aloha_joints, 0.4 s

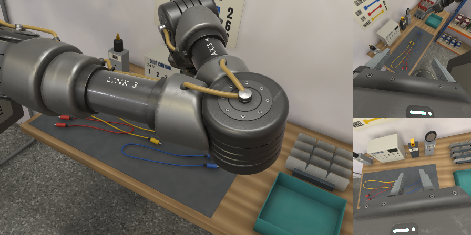R joints 64 97 -47 142 -67 -17 -43, 420 -474 1174, 70 0 -72, -3 -100 -3, 38. L joints 124 27 -61 142 -65 8 -28, 331 3 1368, 30 -69 -66, -95 -30 -12, 110. Torso joints 833. Base. Camera -284 -674 1618, 73 27 -63, 39 -92 6
[2.168, 0.470, -1.065, 2.485, -1.137, 0.146, -0.486, 1.00, 1.115, 1.697, -0.826, 2.482, -1.166, -0.293, -0.752, 0.35, 0.833, 0.000, 0.000, 0.000]

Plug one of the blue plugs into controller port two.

[2.164, 0.471, -1.066, 2.480, -1.137, 0.145, -0.493, 1.00, 1.086, 1.589, -0.795, 2.495, -1.345, -0.390, -0.559, 0.27, 0.833, 0.000, 0.000, 0.000]
